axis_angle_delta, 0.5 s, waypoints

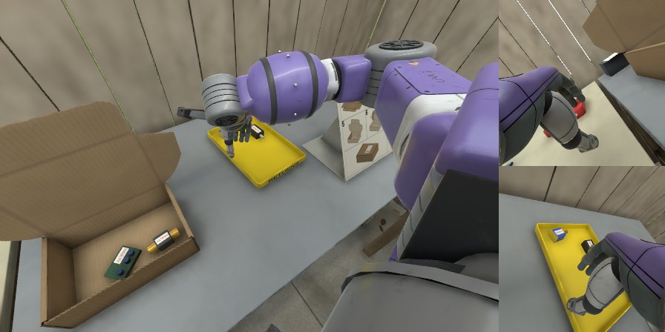R 474 -330 883, 0 1 -100, 52 -85 -1, 49, tips 15 14 124, 21 79 126, 4 79 125, -12 79 121. L 438 319 842, 54 -18 -82, -78 25 -57, 60, tips 15 -9 124, 22 -84 126, 4 -84 125, -13 -85 122. Base. Head -46 48. Camera 154 -57 1265, 46 -48 -75, -72 -69 0

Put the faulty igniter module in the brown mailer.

right position: 6.1 -14.0 -0.8; rotation: -0.19 -0.03 -0.98 33.1; gripper: 4.9; thumb: 0.0 -0.1 0.0; index: 0.0 0.0 0.0
left position: 0.0 0.0 0.0; gripper: 6.1; thumb: 0.0 0.0 0.0; index: 0.0 0.0 0.0; middle: 0.0 0.0 0.0; ring: 0.0 -0.1 0.0
base: 0.0 0.0 0.0
